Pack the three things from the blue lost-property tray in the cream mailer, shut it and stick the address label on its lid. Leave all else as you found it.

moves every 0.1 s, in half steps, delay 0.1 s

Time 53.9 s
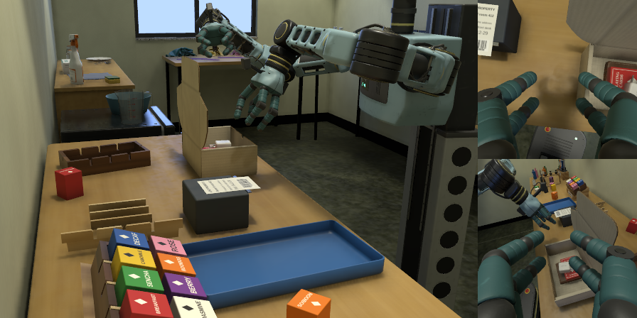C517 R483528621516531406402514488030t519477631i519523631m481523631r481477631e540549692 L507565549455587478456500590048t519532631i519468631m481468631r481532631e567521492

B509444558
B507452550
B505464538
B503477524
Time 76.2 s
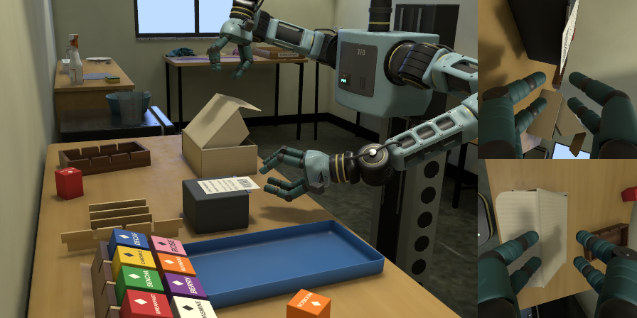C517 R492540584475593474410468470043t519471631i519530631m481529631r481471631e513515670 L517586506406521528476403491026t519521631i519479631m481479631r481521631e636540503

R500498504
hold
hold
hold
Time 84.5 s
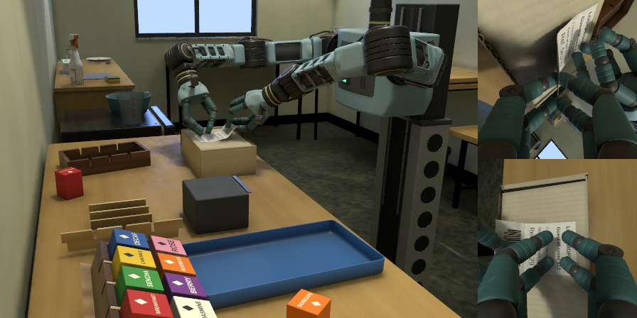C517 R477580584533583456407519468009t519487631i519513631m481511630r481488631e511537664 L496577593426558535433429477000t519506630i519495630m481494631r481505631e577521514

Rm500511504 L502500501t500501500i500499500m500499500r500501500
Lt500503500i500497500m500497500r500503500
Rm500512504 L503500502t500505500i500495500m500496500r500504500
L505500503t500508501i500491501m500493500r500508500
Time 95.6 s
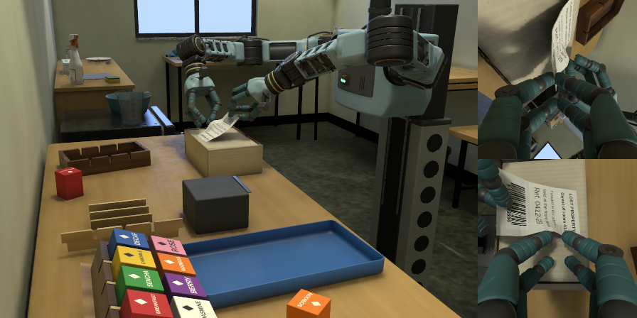C517 R477577597522585452407504465009t519487631i519513631m481516632r481488631e510538687 L497570594425558533434429475000t519503629i519492630m481495631r481505631e578516514

R502506444m500497499 L514538504e490524501
R509516453 L509532504
R511520469 L508520503
R508520484
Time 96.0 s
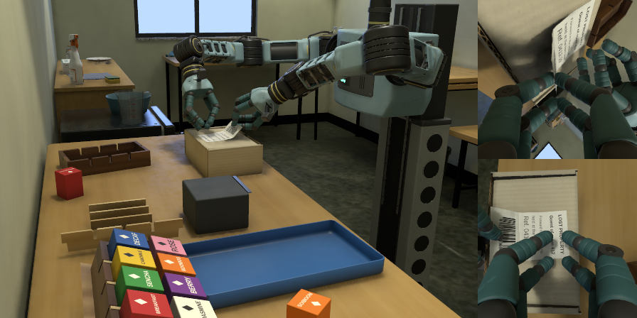C517 R477578588522585452407504464009t519487631i519513631m481513631r481488631e510538677 L499576595425558533434429475000t518503629i519492630m481495631r481505631e577520514

R504518493
R503516499499500502500 L502500501
R503512502496500507500
R505510503494500513500m500501500 L502500501
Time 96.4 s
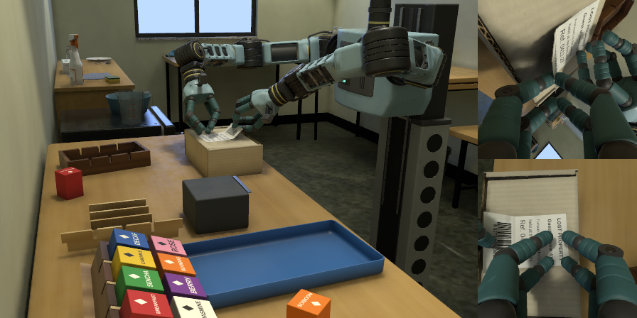C517 R477580587521585451407502464009t519487631i519513631m481512631r481488631e510539676 L499577595425558533434429475000t518503629i519492630m481495631r481505631e576521514

R507508504494500517500
R507506504494500517500
Rm500501501
R501504503r500498501
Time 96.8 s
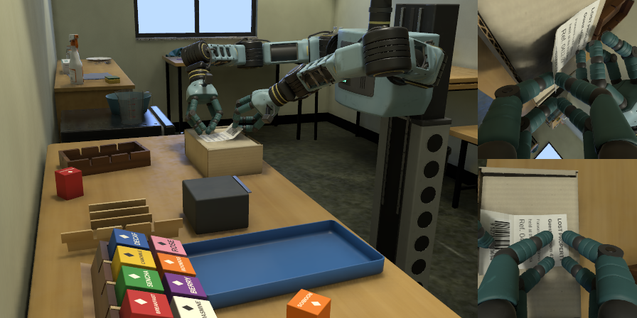C517 R478580587513585448407493464009t519487631i519513631m481513631r481489630e510539681 L500577595425558533434429475000t518503629i519492630m481495631r481505631e576521514

R502496501r500497501
R505486503499500502500e500490507
R513484506r500497501e500490512
R522488510e500488519
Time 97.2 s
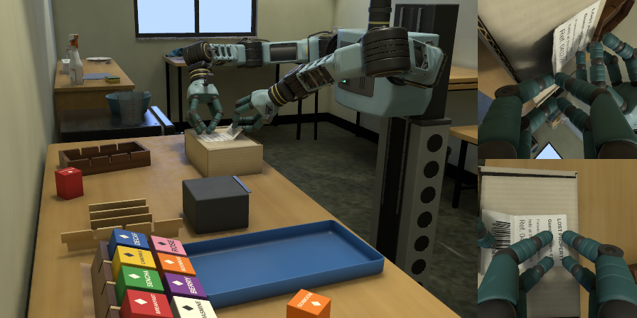C517 R478579587512585448407492464009t519487631i519513631m481514631r481487631e510539682 L499577595425558533434429475000t518503629i519492630m481495631r481505631e576521514

R522504510r500500501e500500514
R515516507r500501500
R507518504
hold
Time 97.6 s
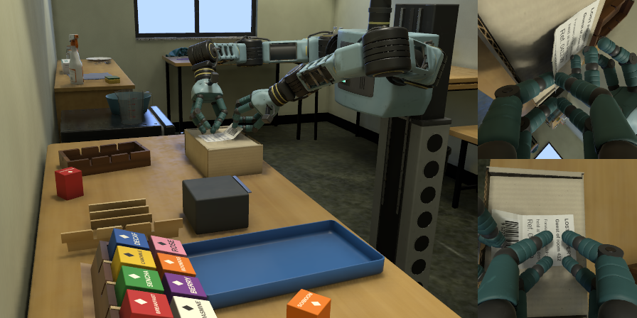C517 R481580588512584448407491464009t519487631i519513631m481514631r481487631e510538685 L499577595425558533434429475000t518503629i519492630m481495631r481505631e576521514

R500510500503500495500
R497508501506500487500
R496508500506500483500
R496508500507500481500r500498501
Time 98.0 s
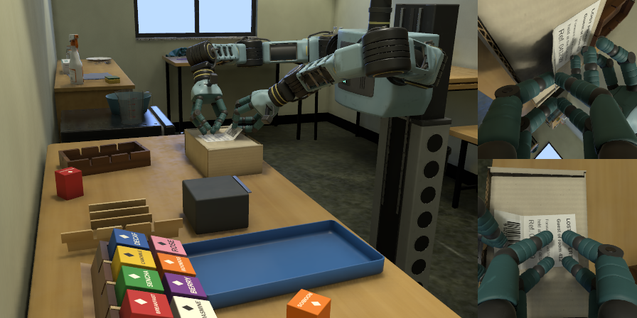C517 R481580588515585449407495464009t519487631i519513631m481513631r481488631e510538684 L499577595425558533434429475000t519503630i519491630m481495631r481505631e576521514

hold
hold
hold
hold
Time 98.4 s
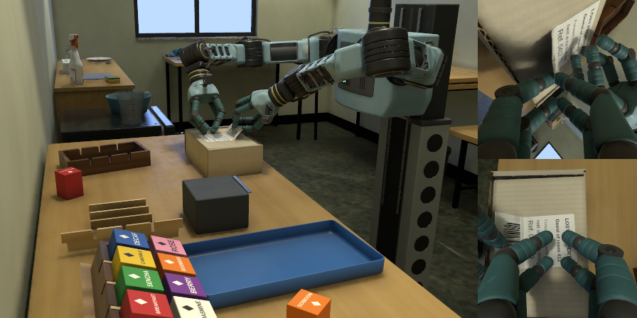C517 R480580588521585451407502464009t519487631i519513631m481512630r481487631e510538680 L499577595425558533434429475000t519503630i519491630m481495631r481505631e576521514

R502494504 L502498501501498498500t500494497i500513493m500515492r500485492
R500484507 L500500500500498496500t500498499i500505498m500505498r500495498
R492478523500500500500m500502502 L496500500502498494500t500501500i500499500m500499500r500501500
R480478542499500502500m500501501r500501500 L494500498504500491500t500503500i500497500m500497500r500503500
R475492558498498503500 L496500500504500486500t500505500i500495500m500495500r500505500
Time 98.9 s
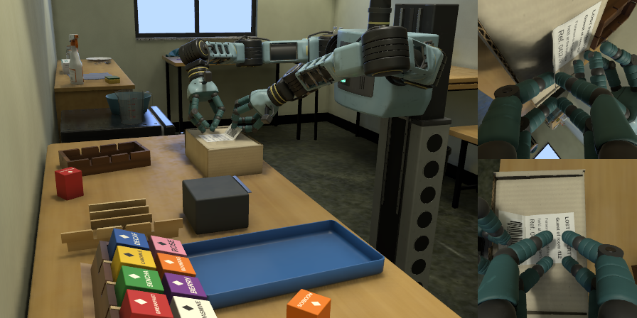C517 R480578590521585452407502464009t519487631i519513631m481514632r481487631e510538680 L499577595426559533433431474000t519504630i519491630m481493632r481507632e576521514

R474506559497498505500m500499499 L496500500507500481500t500510501i500490501m500492500r500508500
R481516545497500505500 L497502498508500477500i500488501e497466512
R490520527498500506500 L497502498510500473500i500489501
R497518512 L497500498512500470500i500492500m500498499
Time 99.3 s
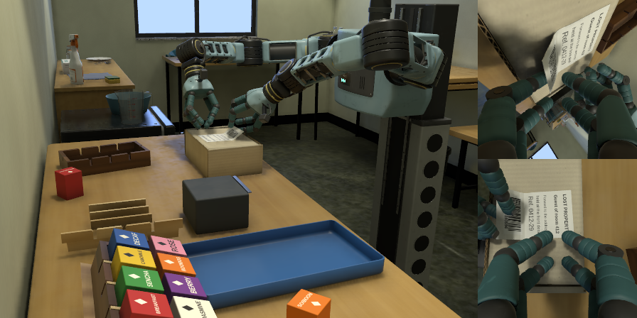C517 R475579598519585450407500464009t519487631i519513631m481513631r481487631e510538687 L498578595433566535426440471016t519513631i519481631m481486632r481514632e576518515

R502516504 L498500499513500468500t500501500i500496500r500500499
L498498499513500465500
Rr500499500 L498500499515500462500i500499500
L496500500516500460500i500501500
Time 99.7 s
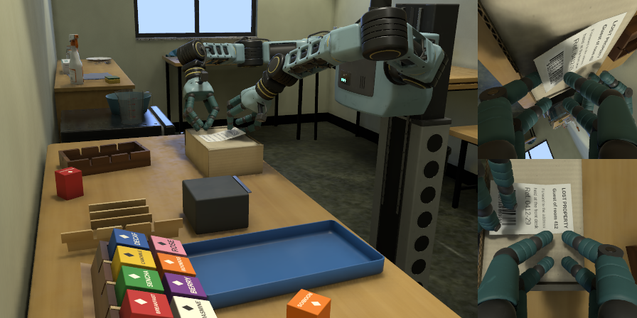C517 R475580599517585450407498464009t519487631i519513631m481513631r481488631e510539688 L498578594446574540416456467022t519515631i519477631m481485631r481515631e575512517

L498502499516500460500
Rm500501501 L500502500515500462500i500502500
L499502502515500462500i500502500
L499502502514500466500i500503500
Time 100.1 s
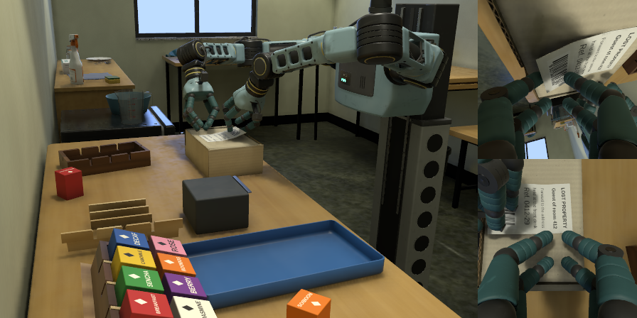C517 R475580599517585450407498463009t519487631i519513631m481513630r481487631e510539688 L498579594465581548409481464020t519515631i519478631m481485631r481515631e572516518

L501502503512500470500i500503501
L503502502509500479500
Rr500498501
Rm500502502 L505500503i500502500m500501500r500499500
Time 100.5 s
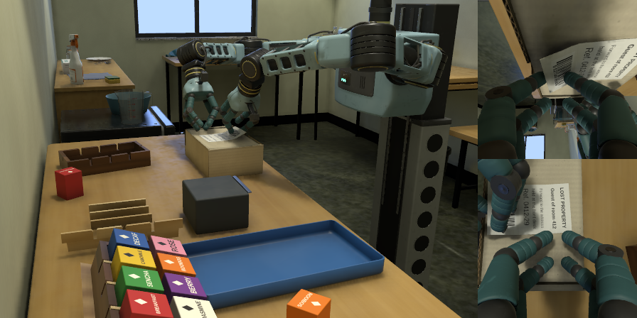C517 R475580599517585450407498463009t519487631i519513631m481512630r481487631e510539688 L498579594476582552407495464017t519515631i519482631m481485631r481515631e571519519

L507500504t500496499i500506498m500506498r500494498
L509500504t500494498i500508497m500508497r500492497
hold
L508500503t500496498i500503498m500503499r500497499
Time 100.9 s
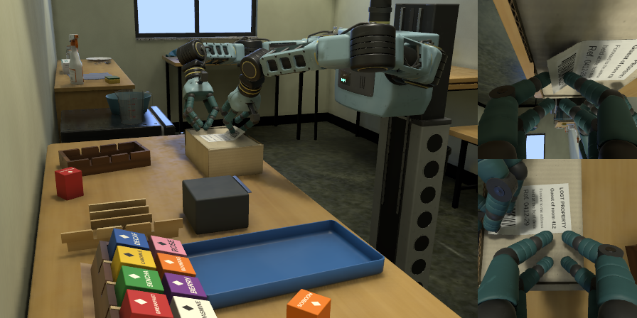C517 R475580599517585450407498463009t519487631i519513631m481512631r481487631e510539688 L499579595476582552407496464011t518515631i519487630m481490629r481509629e571520519

Rm500503502 L509500504t500496499i500501499m500499500r500501500
Rm500504502 Lt500497499i500499500m500497501r500503501
Rr500499501 Li500498500
Lt500497499m500498501r500502501
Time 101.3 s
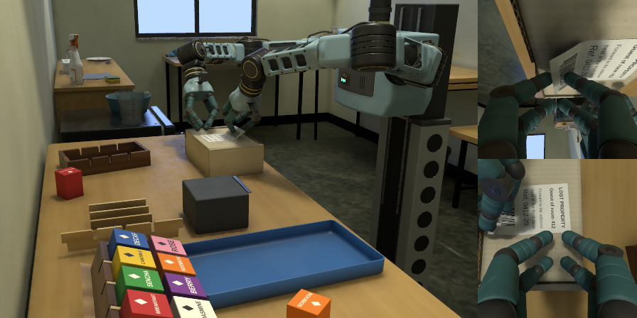C517 R475580599517585450407498463009t519487631i519513631m481511631r481487631e510539688 L499579595476582552407496464011t518515631i519488630m481490629r481509629e571519519

Rm500505502 Li500499500
Lt501496499i500501500m500502500r500498500
Li500502499
R502510501m500506502 L502500501502500494500i500501499
